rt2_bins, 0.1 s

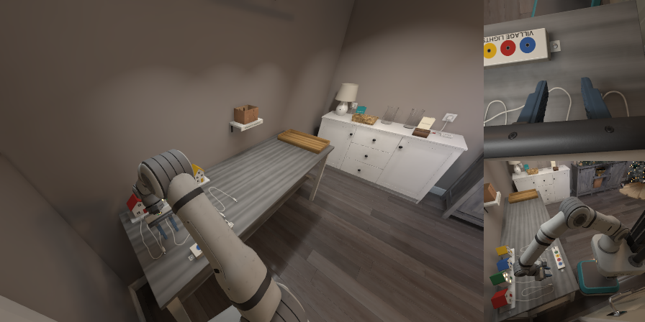R 523 187 896, -47 -20 -86, -27 96 -7, 40. Base. Camera 3 108 1551, 74 -39 -55, -47 -88 0

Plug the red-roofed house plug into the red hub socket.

0 131 140 117 128 141 126 162 128 128 128
